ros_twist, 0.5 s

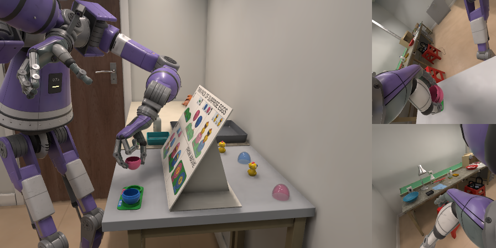R 427 -242 329, 74 -10 -67, -13 -99 0, 96, tips 15 -12 123, 21 106 124, 4 106 125, -13 107 122. L 419 -26 69, 27 -14 -95, 48 88 1, 37, tips 15 -20 124, 24 -72 125, 6 -72 126, -10 -42 57. Base. Camera 955 -614 408, -50 83 -27, 86 52 1

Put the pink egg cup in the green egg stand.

right_twist: {linear: {x: 0.000, y: 0.000, z: 0.000}, angular: {x: 0.00, y: 0.00, z: 0.00}}
right_gripper: {position: 0.096}
right_thumb: {thumb_x: 0.000, thumb_y: 0.000, thumb_z: 0.000}
right_index: {index_x: 0.000, index_y: 0.000, index_z: 0.000}
right_middle: {middle_x: 0.000, middle_y: 0.000, middle_z: 0.000}
right_ring: {ring_x: 0.000, ring_y: 0.000, ring_z: 0.000}
left_twist: {linear: {x: 0.068, y: -0.077, z: -0.023}, angular: {x: 0.00, y: 0.00, z: 0.06}}
left_gripper: {position: 0.022}
left_thumb: {thumb_x: 0.000, thumb_y: -0.005, thumb_z: -0.002}
left_index: {index_x: 0.000, index_y: 0.003, index_z: -0.002}
left_middle: {middle_x: 0.000, middle_y: 0.000, middle_z: 0.000}
left_ring: {ring_x: 0.000, ring_y: 0.000, ring_z: 0.000}
cmd_vel: {linear: {x: 0.000, y: 0.000}, angular: {z: 0.000}}
